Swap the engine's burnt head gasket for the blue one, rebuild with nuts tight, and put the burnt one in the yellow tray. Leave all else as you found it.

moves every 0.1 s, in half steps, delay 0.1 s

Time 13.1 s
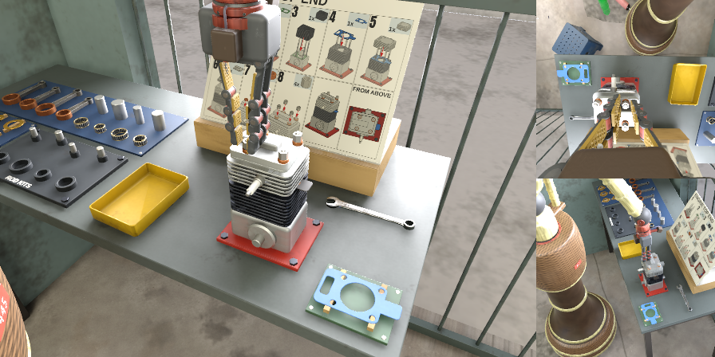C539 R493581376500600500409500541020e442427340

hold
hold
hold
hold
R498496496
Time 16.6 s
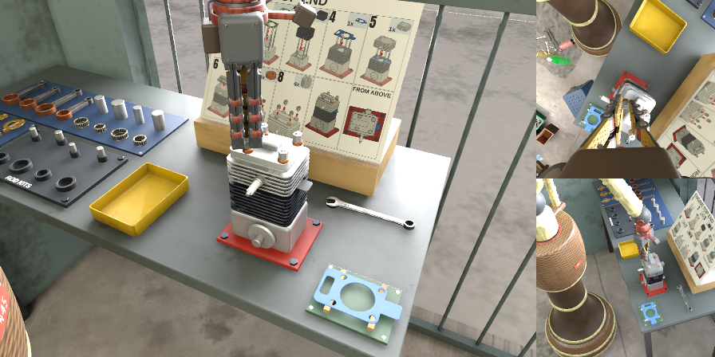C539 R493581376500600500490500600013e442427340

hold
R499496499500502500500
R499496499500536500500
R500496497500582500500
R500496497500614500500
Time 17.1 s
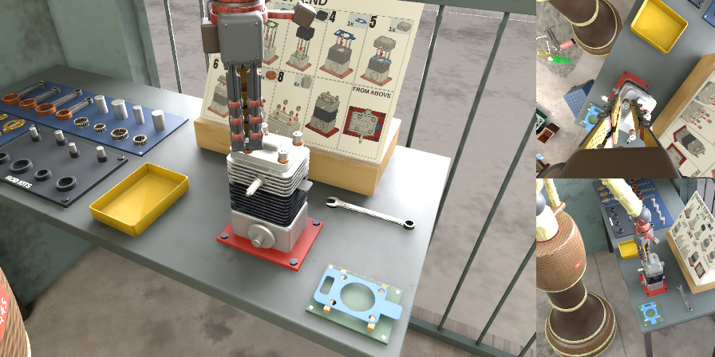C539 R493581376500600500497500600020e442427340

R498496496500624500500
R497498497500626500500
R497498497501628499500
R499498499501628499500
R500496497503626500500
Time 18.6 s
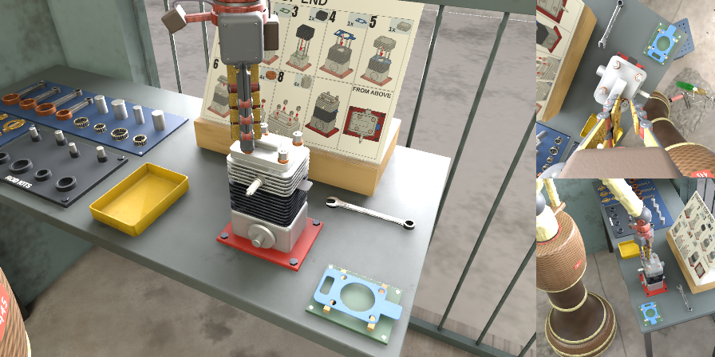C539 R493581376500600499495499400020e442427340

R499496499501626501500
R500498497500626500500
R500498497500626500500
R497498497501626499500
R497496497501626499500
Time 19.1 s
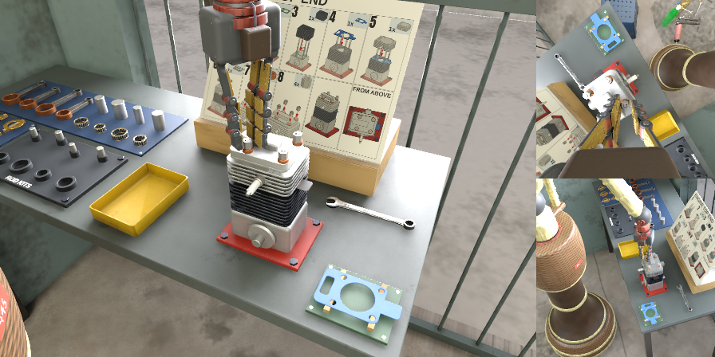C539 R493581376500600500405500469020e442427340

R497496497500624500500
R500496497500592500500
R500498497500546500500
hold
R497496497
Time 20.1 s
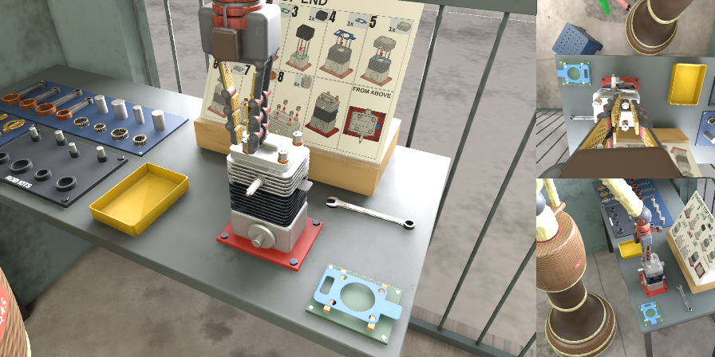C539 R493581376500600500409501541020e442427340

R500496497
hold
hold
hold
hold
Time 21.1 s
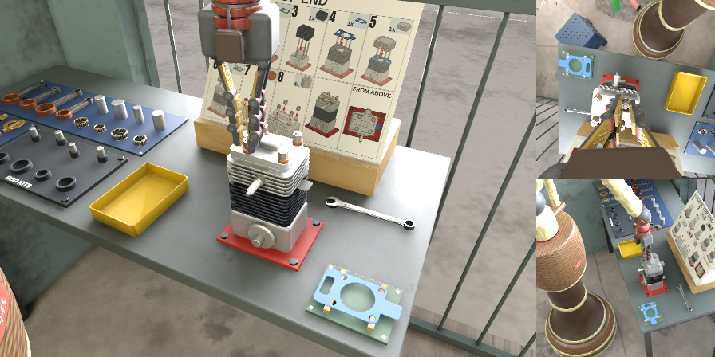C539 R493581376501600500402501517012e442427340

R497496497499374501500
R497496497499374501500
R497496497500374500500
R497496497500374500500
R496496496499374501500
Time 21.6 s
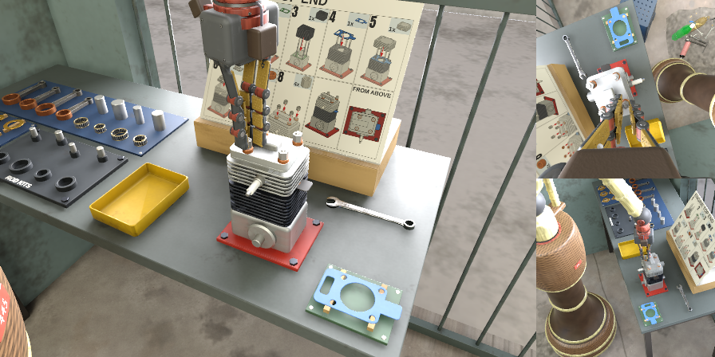C539 R493581376501600500438500421012e442427340

R496496496499374501500
R496496496499374501500
R494496495499374501500
R494496495499374501500
R494496495499372501500
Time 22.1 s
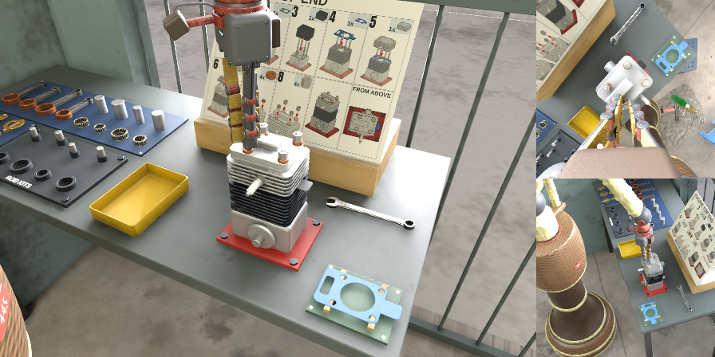C539 R493581376501600500541500409012e442427340

R494496495497372500500
R495496493499374499500
R495496493499374499500
R495496493497374500500
R495496493497374500500
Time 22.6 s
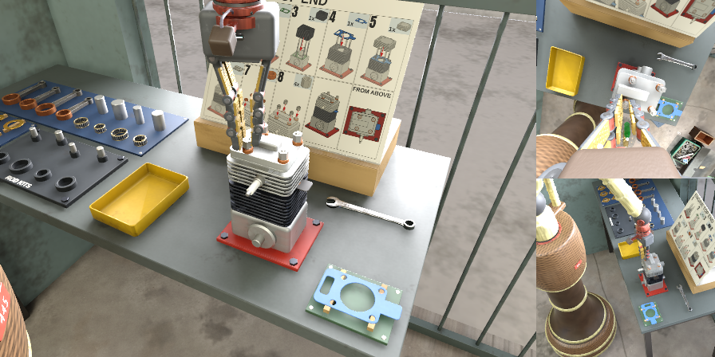C539 R493581376501600501600499495012e441427339

R497496492497374500500
R498496493499374501500
R498496493497374500500
R498496493499374499500
R498496493499374499510
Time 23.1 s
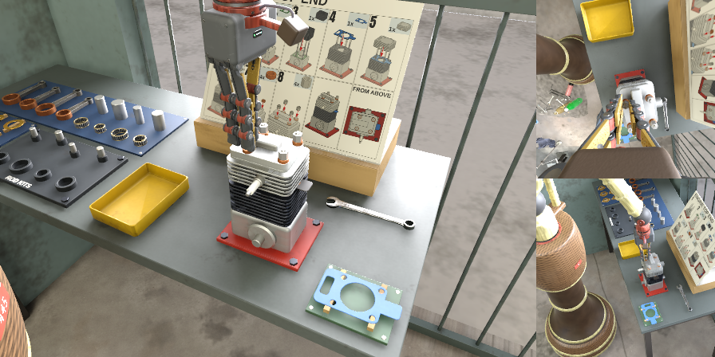C539 R493581376500600500551500586012e442427340

R500496494500408500508
R500496494500456500500
R500496494499490499500
hold
hold
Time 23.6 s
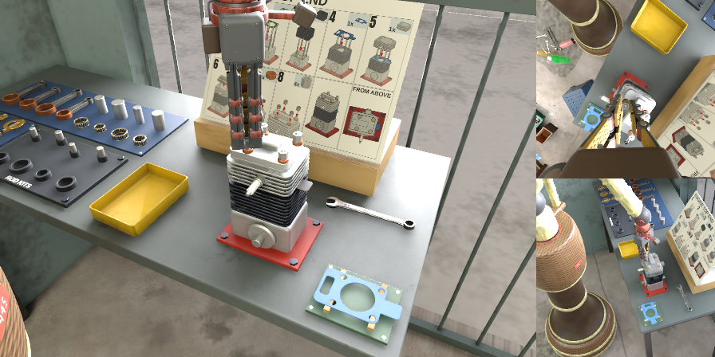C539 R493581376500600500490500599015e442427339

R499496499500502500500
R499496499500534500500
R499496499500582500500
R497498497500616500500
R497498497501626499500
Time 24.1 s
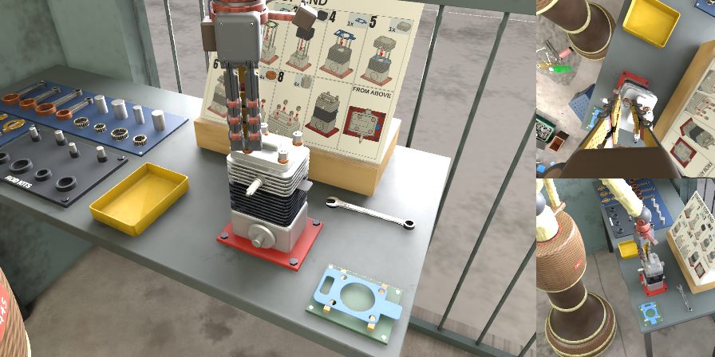C539 R493581376500600500515500599020e442427340

R498496496501626499500
R500496497503626500500
R500496497501626501500
R499498499500626500500
R499496499500626500500
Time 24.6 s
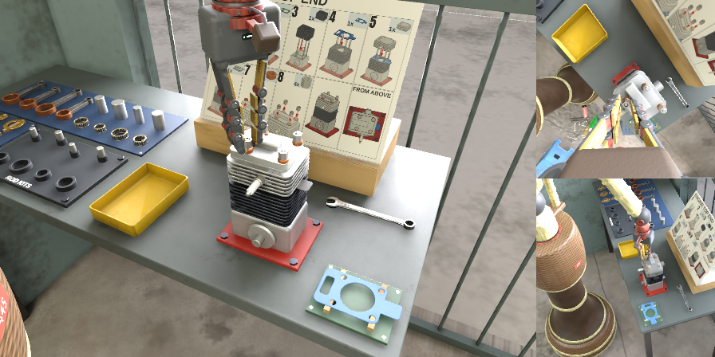C539 R493581376500600500594500533020e442427339

R497498497500626500500
R498496496501628501500
R498498496500626500500
R500496497501626499500
R497496497500626500500
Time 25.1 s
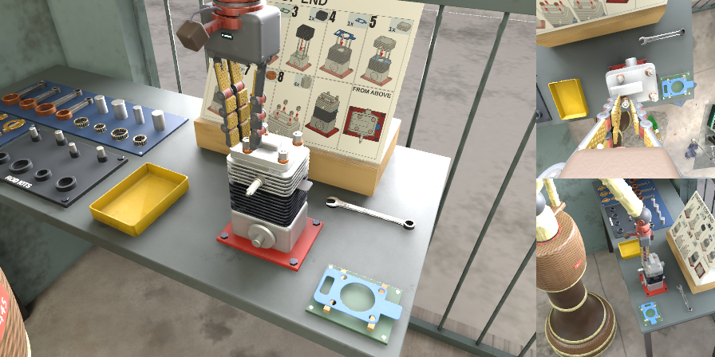C539 R493581376500600500573500432020e442427340

R497496497500626500500
R497498497500626500500
R499498499501626499500
R500496497501626499500
R500496497503626500500
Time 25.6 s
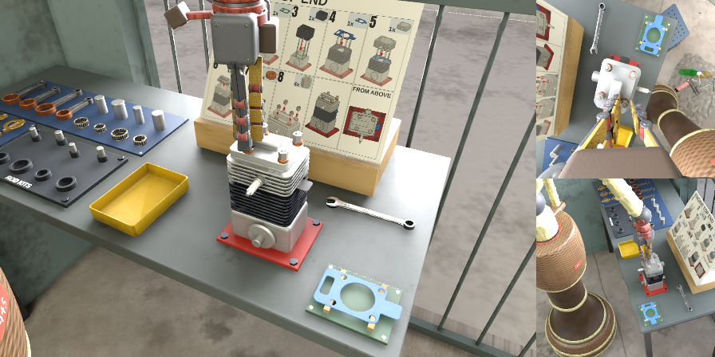C539 R493581376500600499473499404020e442427340

R498496496501628501500
R497498497500628500500
R499496499500626500500
R499498499501626499500
R500496497501624499500
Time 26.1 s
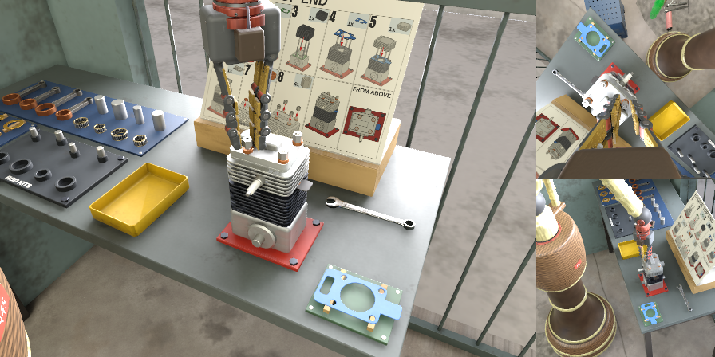C539 R493581376500600500402500480020e442427340

R497496497500592500500
R497496497500544500500
hold
R498498496500500500500
R500496497
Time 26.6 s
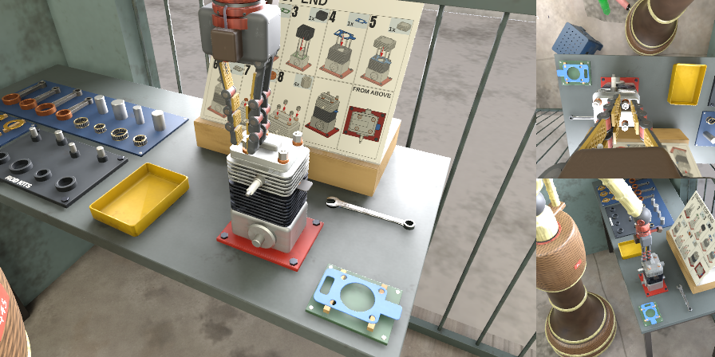C539 R493581376500600500409500541020e442427340

R500496497500500500488
Re509498508
hold
hold
hold
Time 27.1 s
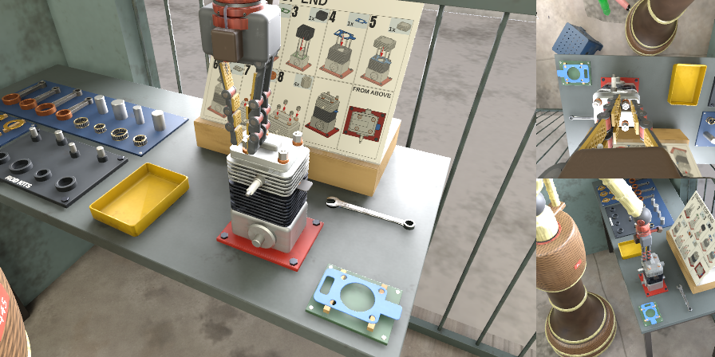C539 R493581376500600499409500541020e442427340

hold
hold
hold
hold
hold
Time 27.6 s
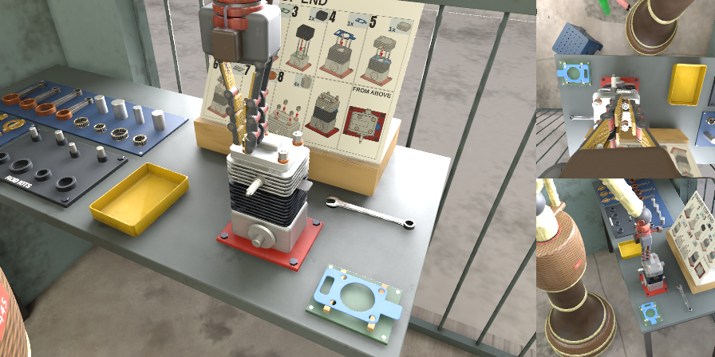C539 R493581376500600499409500541012e442427340

R499496499501486499500
R499496499501442499500
R499496499500400500500
R499496499500378500500
R497496497500374500500
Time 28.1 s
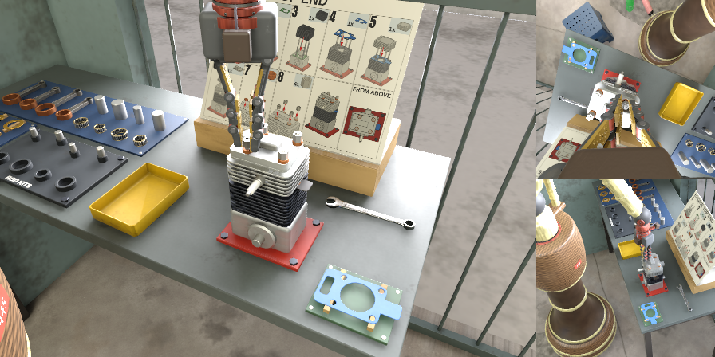C539 R493581376500600500400500497012e442427340

R497496497500374500500
R497496497500374500500
R496496499499374501500
R494496497499374501500
R494496497499374501500
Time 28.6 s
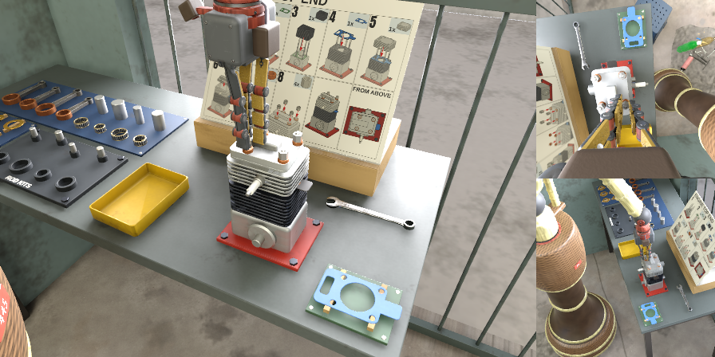C539 R493581376501600500457500410012e442427340

R496496496500372500500
R494496495499372501500
R494496495499374501500
R494496495499374501500
R494496495499374501500
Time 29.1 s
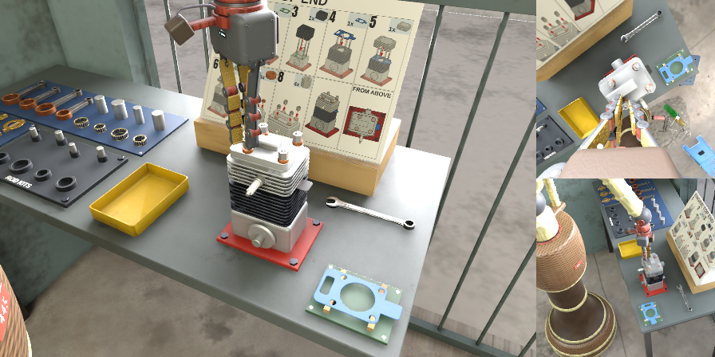C539 R493581376501600501569500427012e442427340

R495496493497374500500
R495496493497374500500
R495496493497374500500
R495496493497374500500
R497496492499374499500
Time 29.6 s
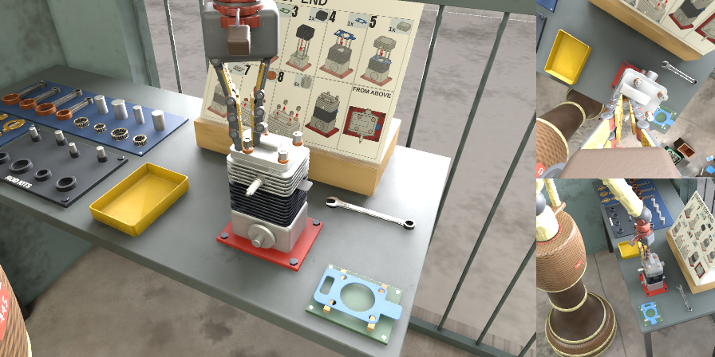C539 R493581377500600500599500516012e442427340

R497496492500374500500
R498496493497374500500
R498496493497372500500
R498496493499372499500
R500496494500388500510
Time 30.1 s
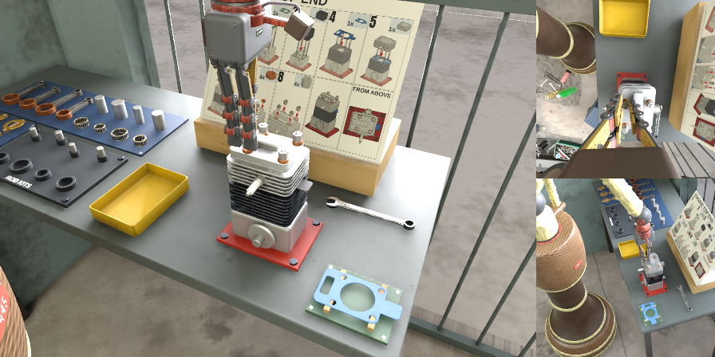C539 R493581376500600500531500595012e442427340

R500496494499432499508
hold
hold
hold
R499496499500500500500
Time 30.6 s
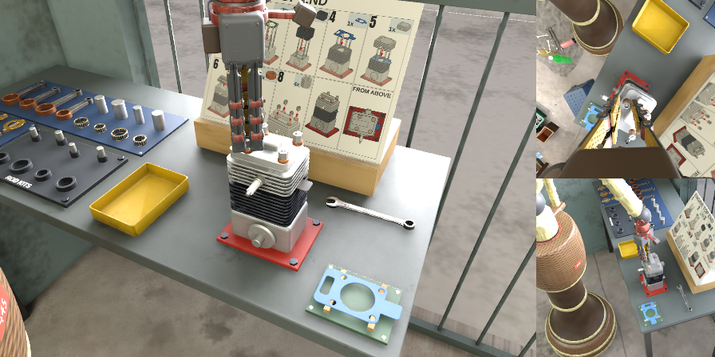C539 R493581376500600500490500600020e442427340

R499496499500514500500
R499496499500558500500
R498496496500600500500
R498496496501622499500
R498498496501626499500
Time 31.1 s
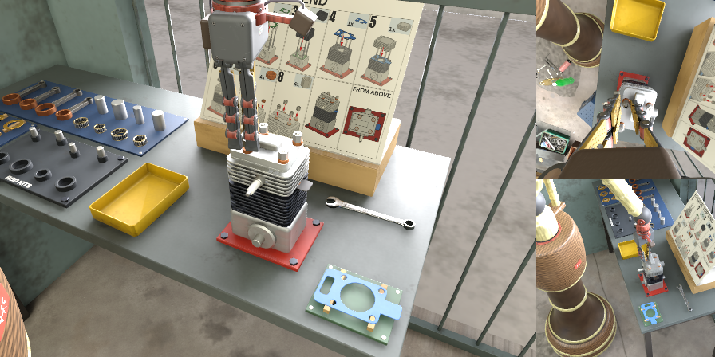C539 R493581376500600499535501594020e442427340

R497498497503628500500
R499498499501626501500
R500496497500626500500
R500496497500626500500
R497496497500626500500
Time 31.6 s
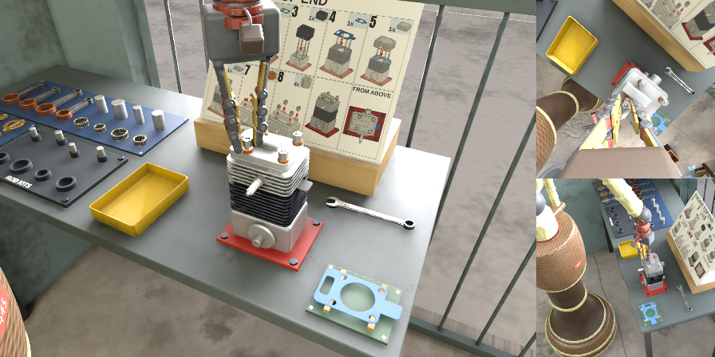C539 R493581376500600500599500512020e442427340

R497496497500626500500
R497498497500626500500
R500498497501628499500
R498498496501628499500
R498496496503626500500
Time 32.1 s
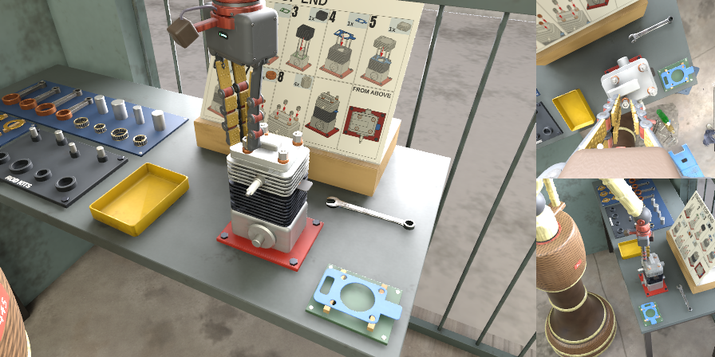C539 R493581376501600500556499417020e442427340

R497496497501626501500
R499496499501626501500
R499498499500626500500
R497498497500626500500
R497496497500626500500
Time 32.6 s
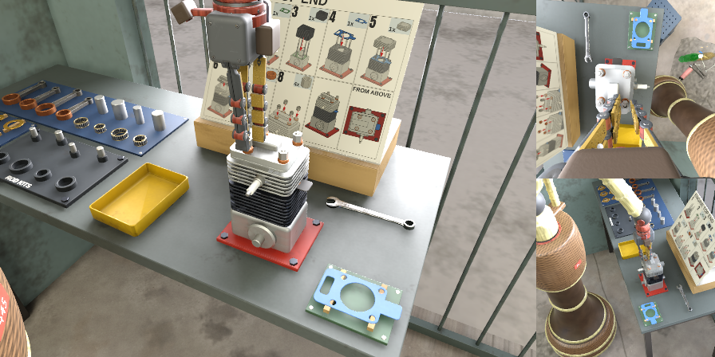C539 R493581376500600500453500412020e442427340

R498496496501626499500
R500496497501626499500
R498498496500626500500
R499496499500626500500
R499498499500612500500
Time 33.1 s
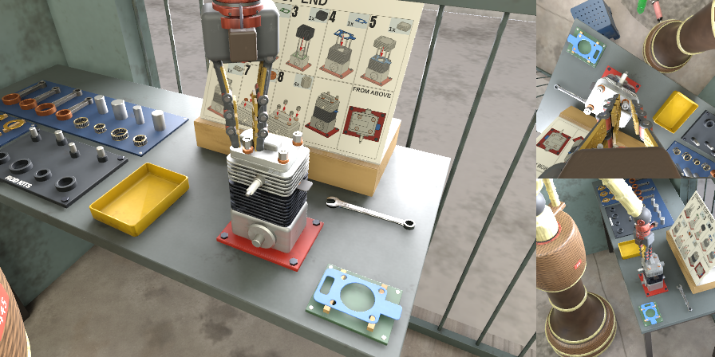C539 R493581376500600499401500512020e442427340

R499496499501568499500
R498496496501526499500
R498496496
R497498497500500500500
hold
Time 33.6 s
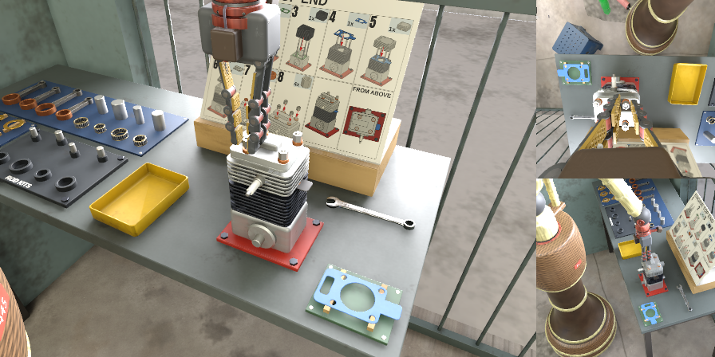C539 R493581376501600500409501541020e442427340

R499496499500500500488
hold
hold
hold
hold
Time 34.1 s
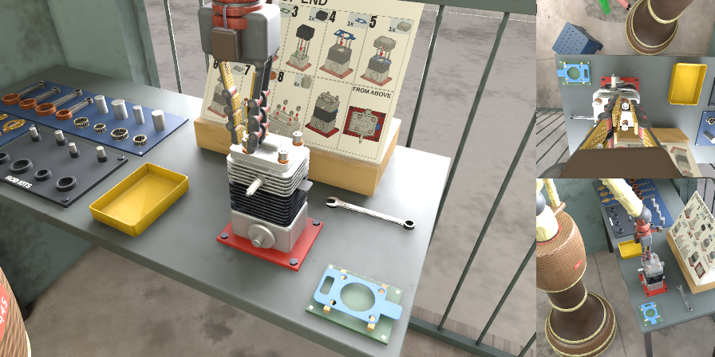C539 R493581376500600500409501541013e442427340

hold
hold
hold
R498498496500498500500
R498498496500466500500
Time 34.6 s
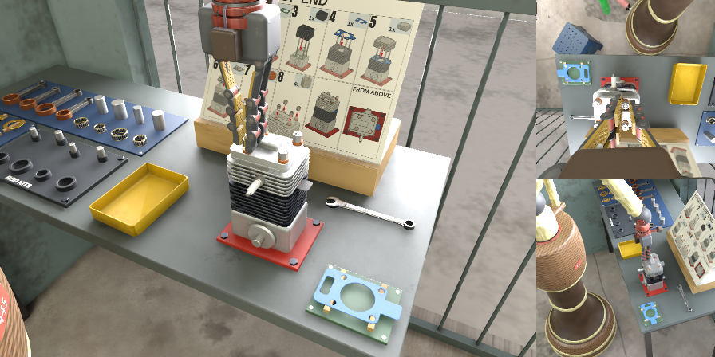C539 R493581376500600500409501541012e442427340

R498496496500418500500
R497496497500384500500
R497496497500374500500
R497496497500374500500
R497496497500374500500
